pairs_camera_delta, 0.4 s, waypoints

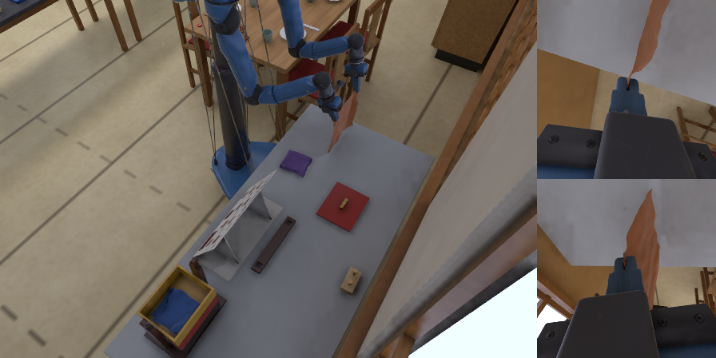R 300 -277 1738, 37 54 75, -75 -30 59, 2. L 420 -428 1840, 15 81 56, -83 -21 52, 2. Base. Camera 1531, 0 -58 -82

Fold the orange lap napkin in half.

R: position x=-10 y=+9 z=+25 rotation rx=+1.7 ry=-2.8 rz=+0.8 grip=-1 | L: position x=-10 y=+10 z=+25 rotation rx=+1.6 ry=-1.6 rz=+1.9 grip=-2 | base forward=+0 left=+0 turn_left=+0.0
